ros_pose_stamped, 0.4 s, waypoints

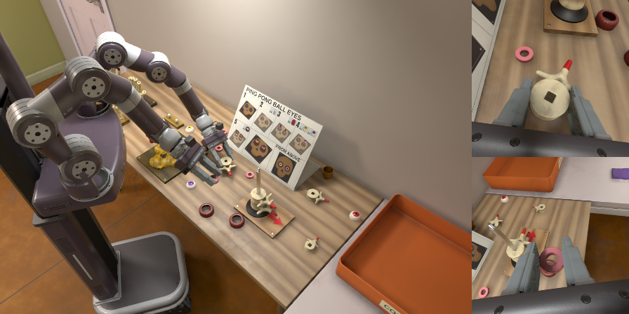R 419 -218 270, 62 -51 -60, -64 -77 1, 32. L 505 47 53, 29 -71 -64, -93 -38 -1, 49. Base. Camera 342 -946 1093, 14 69 -71, 97 -25 -5
right_pose: {position: {x: 0.4195, y: -0.2184, z: 0.2700}, orientation: {x: 0.842, y: -0.300, z: 0.421, w: 0.155}}
right_gripper: {position: 0.0316}
left_pose: {position: {x: 0.5048, y: 0.0466, z: 0.0527}, orientation: {x: 0.750, y: -0.506, z: 0.355, w: 0.236}}
left_gripper: {position: 0.0487}
base: {forward: 0.0000, left: 0.0000, turn_left: 0.000}

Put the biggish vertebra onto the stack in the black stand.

right_pose: {position: {x: 0.4188, y: -0.2189, z: 0.2699}, orientation: {x: 0.842, y: -0.299, z: 0.421, w: 0.154}}
right_gripper: {position: 0.0270}
left_pose: {position: {x: 0.5461, y: -0.0146, z: 0.1959}, orientation: {x: 0.813, y: -0.395, z: 0.386, w: 0.183}}
left_gripper: {position: 0.0444}
